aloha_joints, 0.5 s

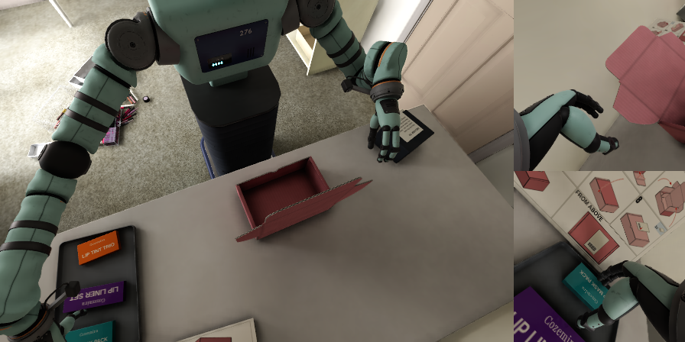R joints 52 59 -8 51 79 -80 17, 626 -554 840, -9 1 -100, 98 -15 -9, 66, tips 13 0 104, 18 79 106, 3 78 105. L joints 32 41 5 136 66 -91 47, 515 212 1001, 51 -19 -84, -79 29 -54, 48, tips 13 -9 104, 18 -70 106, 3 -70 105. Torso joints 178. Base. Camera 656 -141 1473, -38 15 -91, 36 93 0
[0.561, 0.707, 0.088, 2.382, 1.145, -1.584, 0.822, 0.59, 0.013, -0.009, 0.104, 0.018, -0.070, 0.106, 0.003, -0.070, 0.105, 0.912, 1.026, -0.137, 0.887, 1.373, -1.403, 0.295, 0.82, 0.013, 0.000, 0.104, 0.018, 0.079, 0.106, 0.003, 0.078, 0.105, 0.178, 0.000, 0.000, 0.000]

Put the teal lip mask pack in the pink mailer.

[0.564, 0.706, 0.085, 2.379, 1.144, -1.585, 0.822, 0.60, 0.013, -0.009, 0.104, 0.018, -0.070, 0.106, 0.003, -0.069, 0.105, 0.863, 1.029, -0.128, 0.928, 1.382, -1.400, 0.312, 0.82, 0.013, -0.001, 0.104, 0.018, 0.079, 0.105, 0.003, 0.078, 0.105, 0.178, 0.000, 0.000, 0.000]
